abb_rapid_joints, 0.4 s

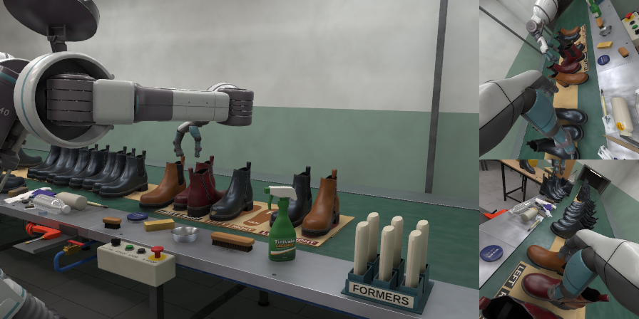R joints 115 15 -87 75 114 -70 -44, 734 160 987, -9 -7 -99, -20 98 -5, 74, tips 21 10 153, 30 104 155, 6 105 154. L joints 101 120 -66 126 118 -55 -50, 429 555 1108, 21 17 -96, -67 74 -1, 119, tips 21 14 152, 30 -130 154, 6 -130 154. Torso joints 423. Base. Camera -403 -1236 1253, 71 68 -16, 69 -72 1
T_ROB_R: MoveAbsJ [115.4,14.7,-86.7,75.0,114.0,-69.8,-43.9], vmax, fine, tool0;
T_ROB_R: g_MoveTo 73.9;
T_ROB_R: Set_thumb [20.9,10.5,153.3];
T_ROB_R: Set_index [29.7,104.5,154.8];
T_ROB_R: Set_middle [5.6,105.1,154.4];
T_ROB_L: MoveAbsJ [101.4,120.0,-65.8,125.8,118.3,-55.0,-49.9], vmax, fine, tool0;
T_ROB_L: g_MoveTo 119.0;
T_ROB_L: Set_thumb [21.4,13.5,151.9];
T_ROB_L: Set_index [29.9,-129.6,153.6];
T_ROB_L: Set_middle [5.8,-130.1,154.5];
Set_torso [422.7];
Set_base [0.0,0.0,0.0];

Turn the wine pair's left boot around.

T_ROB_R: MoveAbsJ [115.5,25.5,-86.8,85.9,111.3,-68.2,-45.3], vmax, fine, tool0;
T_ROB_R: g_MoveTo 73.5;
T_ROB_R: Set_thumb [21.0,10.6,153.3];
T_ROB_R: Set_index [29.8,104.4,154.8];
T_ROB_R: Set_middle [5.7,105.7,154.4];
T_ROB_L: MoveAbsJ [101.3,119.9,-65.9,125.7,118.2,-55.0,-49.9], vmax, fine, tool0;
Set_base [-0.1,0.1,0.0];
